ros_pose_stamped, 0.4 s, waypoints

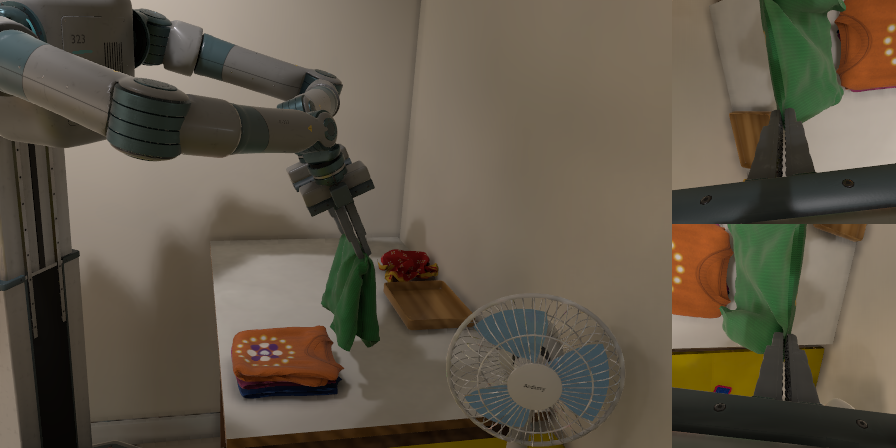R 695 49 1096, 33 28 -90, 77 48 43, 4. L 615 172 1096, 39 19 -90, -75 -50 -43, 5. Base. Camera 1033 -1086 1539, -31 90 -32, 94 35 5
right_pose: {position: {x: 0.6950, y: 0.0488, z: 1.0961}, orientation: {x: 0.467, y: 0.856, z: 0.205, w: 0.081}}
right_gripper: {position: 0.0040}
left_pose: {position: {x: 0.6148, y: 0.1721, z: 1.0959}, orientation: {x: -0.856, y: 0.467, z: -0.128, w: 0.181}}
left_gripper: {position: 0.0046}
base: {forward: 0.0000, left: 0.0000, turn_left: 0.000}

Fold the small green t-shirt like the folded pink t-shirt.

right_pose: {position: {x: 0.6941, y: 0.0477, z: 1.0958}, orientation: {x: 0.467, y: 0.856, z: 0.205, w: 0.082}}
right_gripper: {position: 0.0000}
left_pose: {position: {x: 0.6139, y: 0.1718, z: 1.0958}, orientation: {x: -0.856, y: 0.467, z: -0.128, w: 0.181}}
left_gripper: {position: 0.0014}
